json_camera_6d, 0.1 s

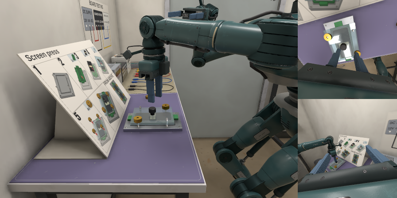R 135 -353 763, -78 33 -54, -63 -38 68, 110. L 20 -10 588, 5 92 38, 48 -35 80, 42. Base. Camera 304, -4 -93 -37
{"right": {"position": [0.135, -0.353, 0.763], "rotation": [-0.015, -0.864, -0.502, -0.629, -0.382, 0.677], "gripper": 0.110}, "left": {"position": [0.020, -0.010, 0.588], "rotation": [-0.874, -0.147, 0.464, 0.484, -0.351, 0.801], "gripper": 0.042}, "base": [0.000, 0.000, 0.000]}

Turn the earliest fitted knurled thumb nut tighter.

{"right": {"position": [0.134, -0.353, 0.763], "rotation": [-0.015, -0.864, -0.502, -0.629, -0.382, 0.677], "gripper": 0.110}, "left": {"position": [0.031, -0.008, 0.599], "rotation": [-0.999, 0.050, 0.020, 0.000, -0.378, 0.926], "gripper": 0.042}, "base": [0.000, 0.000, 0.000]}
